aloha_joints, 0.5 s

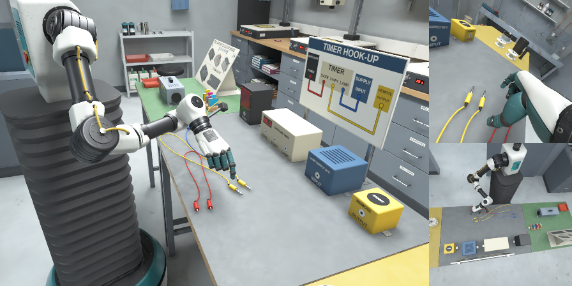R joints -21 46 115 -5 -101 115, 287 -535 73, 13 -22 -97, -15 -97 20, 52, tips 15 -1 124, 15 88 124, 6 44 75, -10 40 67, -21 39 60. Torso joints 415. Base. Camera -202 -1123 567, 54 71 -46, 80 -60 1
[-0.368, 0.808, 2.010, -0.093, -1.756, 2.014, 0.54, 0.015, -0.001, 0.124, 0.015, 0.088, 0.124, 0.006, 0.044, 0.075, -0.010, 0.040, 0.067, -0.021, 0.039, 0.060, 0.415, 0.000, 0.000, 0.000]

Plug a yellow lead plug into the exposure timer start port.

[-0.354, 0.757, 1.984, -0.068, -1.733, 2.362, 0.24, 0.017, 0.022, 0.107, 0.017, 0.072, 0.108, 0.006, 0.044, 0.075, -0.010, 0.040, 0.067, -0.022, 0.039, 0.060, 0.415, 0.000, 0.000, 0.000]
